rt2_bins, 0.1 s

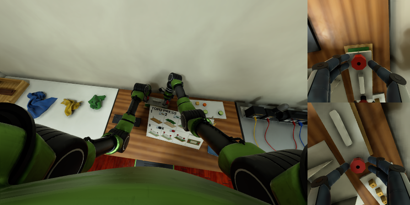R 573 -55 108, 0 0 -100, 89 -45 0, 43, tips 0 -31 145, 12 29 147, -12 29 147. L 595 113 109, 0 0 -100, 94 -33 0, 43, tips 0 31 146, 12 -29 146, -12 -30 147. Base. Camera 100 7 956, 47 5 -88, 10 -99 0

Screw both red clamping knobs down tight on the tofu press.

0 128 128 128 128 128 128 168 128 128 128 128 128 128 128 128 128 128 128 128 128 128 128 167 128 128 128 128 128 128 128 128 128 128 128 128
